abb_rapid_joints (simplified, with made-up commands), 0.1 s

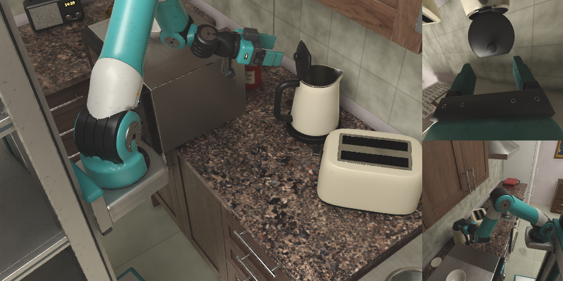R joints -28 44 118 64 -19 64, 760 -84 301, 78 -55 -30, 57 82 0, 70. Torso joints 774. Camera -61 -791 1014, 46 56 -69, 72 -69 -8
MoveAbsJ [-27.7,44.0,117.9,63.7,-19.0,63.5], v10, fine, tool0;
g_MoveTo 69.6;
Set_torso [773.6];

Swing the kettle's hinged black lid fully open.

Stop;
